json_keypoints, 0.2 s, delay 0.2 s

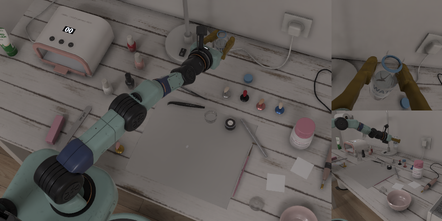R 655 -167 903, 92 -16 -37, -17 -99 0, 36. Camera -107 -444 1995, 39 27 -88, 41 -91 -10
{"arm": {"points": [544.6, -147.7, 947.2, 659.4, -139.0, 903.3, 650.0, -194.1, 903.4]}}

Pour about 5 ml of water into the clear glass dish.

{"arm": {"points": [534.9, -140.8, 946.4, 649.2, -133.4, 902.1, 638.9, -184.8, 898.0]}}
